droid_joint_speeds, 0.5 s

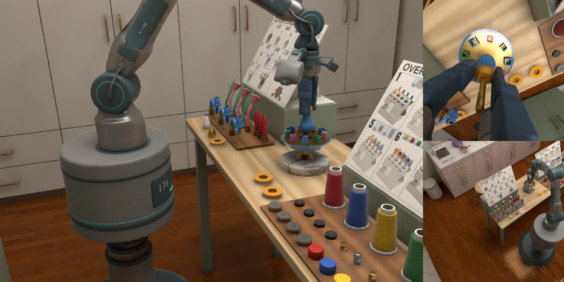R joints -14 27 95 -2 58 -153, 576 127 944, 0 -4 -100, -20 -98 4, 31. Torso joints 90. Base. Camera 738 -1107 1330, -32 88 -36, 94 33 -5

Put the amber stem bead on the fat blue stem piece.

[0.00, 0.00, 0.00, 0.00, 0.00, 0.00, 0.49, 0.000, 0.000, 0.000, 0.000]
